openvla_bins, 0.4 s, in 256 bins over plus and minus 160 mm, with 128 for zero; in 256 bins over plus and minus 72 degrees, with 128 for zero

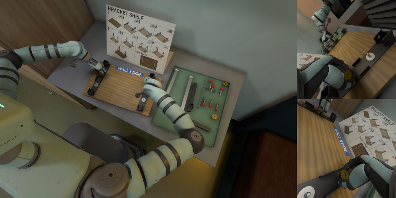R -2 -70 890, 6 38 92, -18 -91 38, 21, tips 13 22 104, 20 55 105, 5 55 105. L -300 -163 946, 5 37 93, -93 -33 18, 20, tips 13 -23 104, 20 -55 106, 5 -56 105. Base. Camera 833, -5 -38 -92

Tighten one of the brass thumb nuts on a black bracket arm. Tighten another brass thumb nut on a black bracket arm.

128 128 129 130 140 158 15 128 131 127 128 127 128 128 127 128 128 129 129 129 139 155 14 128 129 128 128 129 128 128 128 128 128 128 128
